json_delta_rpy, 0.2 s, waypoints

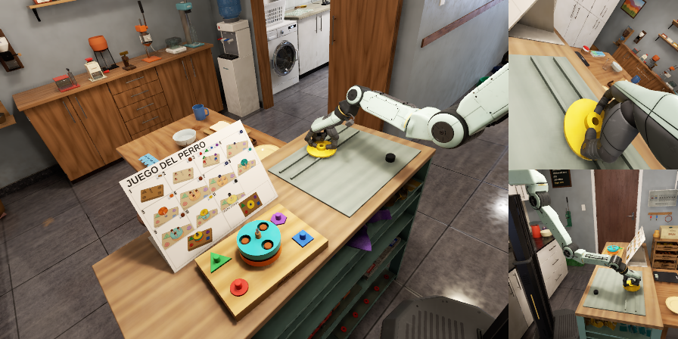R 644 -315 923, 3 0 -100, 100 2 3, 18, tips 22 30 129, 23 81 130, 8 53 81, -13 49 72. Base. Camera 388 665 1590, 42 -69 -59, -89 -43 -13

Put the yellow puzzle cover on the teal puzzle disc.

{"arm": {"position": {"x": 0.7, "y": 1.2, "z": 6.9}, "rotation": {"roll": 0.0, "pitch": -0.1, "yaw": 0.0}, "grip": 0.02, "thumb": {"thumb_x": 0.8, "thumb_y": 8.0, "thumb_z": -2.5}, "index": {"index_x": 2.1, "index_y": -9.1, "index_z": -3.2}, "middle": {"middle_x": 0.0, "middle_y": 0.0, "middle_z": -2.8}, "ring": {"ring_x": 0.0, "ring_y": 0.7, "ring_z": -2.1}}, "base": {"forward": 0.0, "left": 0.1, "turn_left": 0.0}}
